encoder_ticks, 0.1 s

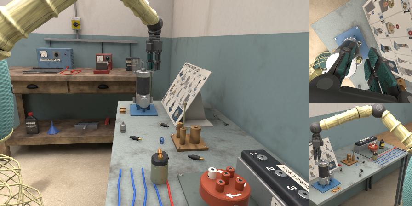R joints 130 10 38 73 -36 -71 12, 880 -50 248, 0 0 -100, 38 -93 0, 30. Torso joints 564. Base. Camera 242 -1064 392, 52 81 -29, 85 -53 3
3532,2162,2479,2878,1636,1238,2181,30,564,0,0,2048

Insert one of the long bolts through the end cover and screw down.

3510,2188,2536,2884,1579,1218,1927,30,565,0,0,2048
